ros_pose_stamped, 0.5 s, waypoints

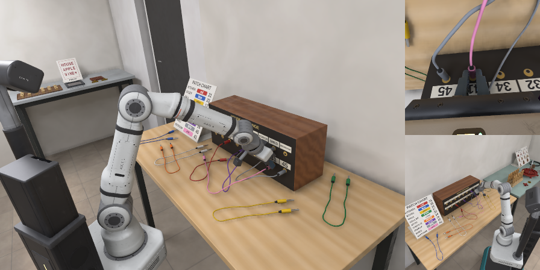R 484 -429 86, 50 -28 -82, 49 87 0, 12. Base. Camera -424 -698 682, 77 48 -43, 48 -87 -11
pose: {position: {x: 0.4839, y: -0.4285, z: 0.0864}, orientation: {x: 0.240, y: 0.923, z: -0.075, w: 0.291}}
gripper: {position: 0.0125}
base: {forward: 0.0000, left: 0.0000, turn_left: 0.000}

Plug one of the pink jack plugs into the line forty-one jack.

pose: {position: {x: 0.4829, y: -0.4289, z: 0.0872}, orientation: {x: 0.242, y: 0.923, z: -0.071, w: 0.289}}
gripper: {position: 0.0244}
base: {forward: -0.0001, left: 0.0000, turn_left: 0.000}
